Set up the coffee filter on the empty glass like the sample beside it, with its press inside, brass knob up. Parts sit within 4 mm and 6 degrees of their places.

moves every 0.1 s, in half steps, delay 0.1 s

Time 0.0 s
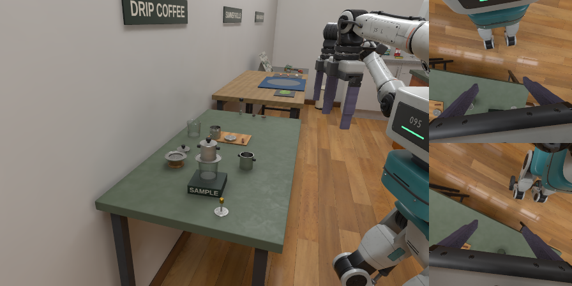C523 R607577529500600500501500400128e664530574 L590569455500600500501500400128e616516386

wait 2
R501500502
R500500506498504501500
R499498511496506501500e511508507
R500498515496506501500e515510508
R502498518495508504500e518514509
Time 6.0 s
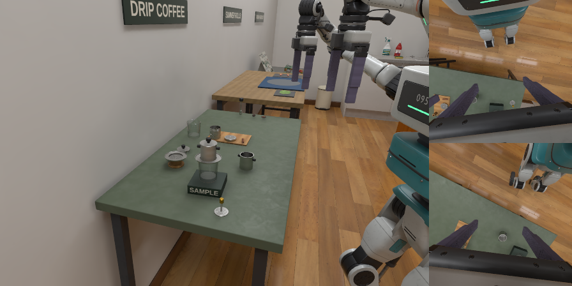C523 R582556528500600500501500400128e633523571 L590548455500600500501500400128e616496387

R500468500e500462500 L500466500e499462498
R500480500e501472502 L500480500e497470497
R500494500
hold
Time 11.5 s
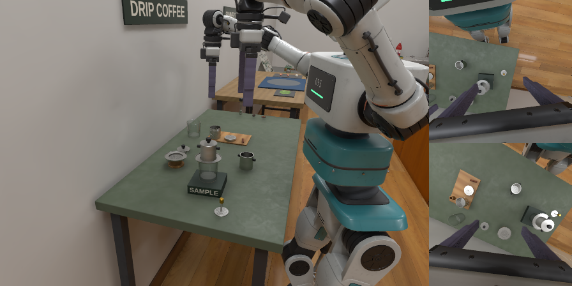C523 R494574532499600500501500400122e552522576 L521553440499600501501501400128e549496367

R433586476500500506500 L509534400e531534414
R433586476 L508534398e536540417
R435584475499500504500 L509534400e539544422
R435584475499500504500 L509534400e543546427
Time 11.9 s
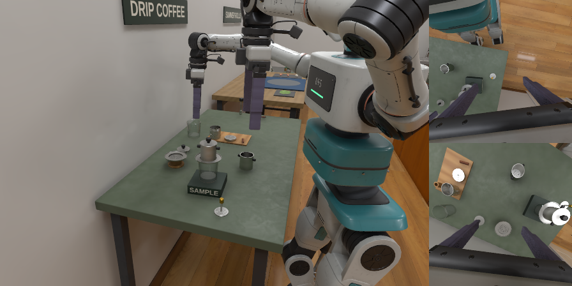C523 R482590527497600500501500400122e545526571 L523559421499600501501501400128e555502353

R433584476499500504500 L509532400
R436584477500500506500 L509532400
R442588479 L509534400
R453586484 L509534400497500499500
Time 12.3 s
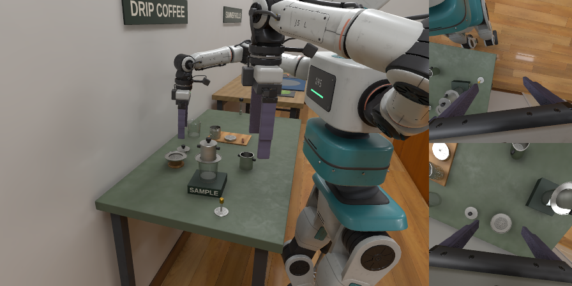C523 R466611521494600500501500400122e533536559 L525568396500600501501501400128e568517333

R472566490499500504500 L508532405
R488542496 L508530411
R497520499 L507522432
R500508500 L505514456
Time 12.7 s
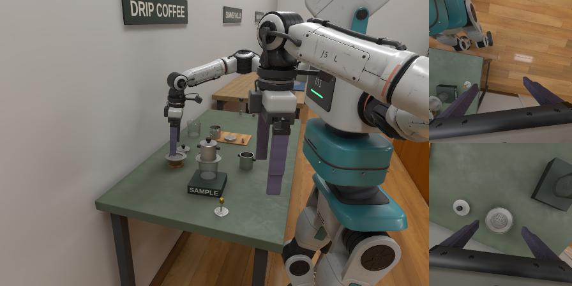C523 R461624520493600500501500400122e530542556 L527574376500600501501501400128e580529325

L501506478
hold
R500500500
hold
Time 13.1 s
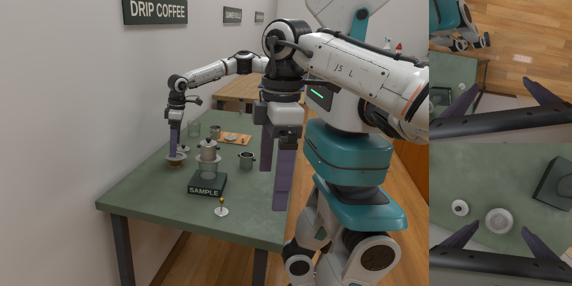C523 R461624520492600500501500400122e531542556 L527576372500600500501500400128e581531324

hold
R500510500
R500522500
R500536500
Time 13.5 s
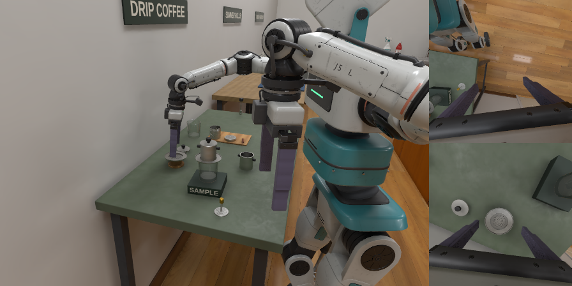C523 R461626520492600500501500400122e530543556 L527576372500600500501500400128e581531325

R497542499
R497536499
R500526500
R501514502
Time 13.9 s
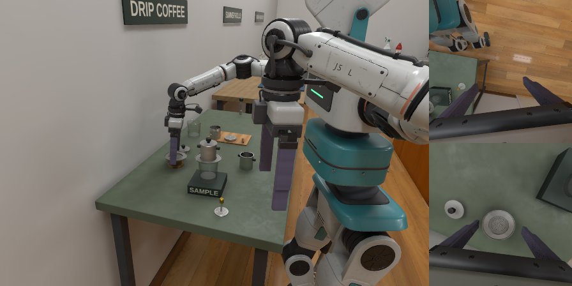C523 R461633519492600500501500400122e530546555 L527576372500600500501500400128e581530325

hold
R500500500
hold
R500500500502500499461
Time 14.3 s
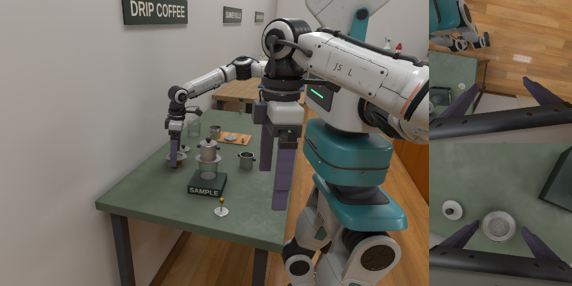C523 R461635520492600500501500400122e530547555 L527576372500600500501500400128e581530325

hold
hold
hold
hold
